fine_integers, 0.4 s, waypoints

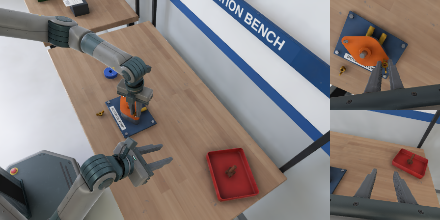R 591 -432 188, 81 6 -58, 8 -100 0, 46. L 613 -177 86, 0 0 -100, 61 -79 -1, 17. Camera 384 -685 910, 35 46 -82, 86 -51 8
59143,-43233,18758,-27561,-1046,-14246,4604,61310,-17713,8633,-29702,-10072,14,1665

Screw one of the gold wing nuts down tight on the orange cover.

59141,-43256,18737,-27550,-1204,-14197,4604,61307,-17712,7433,-29756,-9910,2,34
